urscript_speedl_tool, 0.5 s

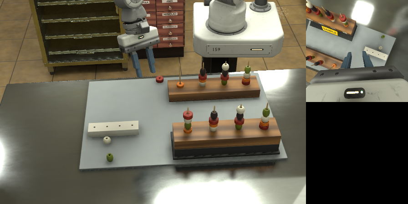R -53 809 1076, 17 93 -33, -89 0 -46, 33. Camera 1930, -3 65 76, 100 4 0

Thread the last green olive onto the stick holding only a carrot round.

speedl(in_tool([0.031, 0.172, 0.147, -0.04, 0.00, 0.07]), a=5)
rq_move(178)
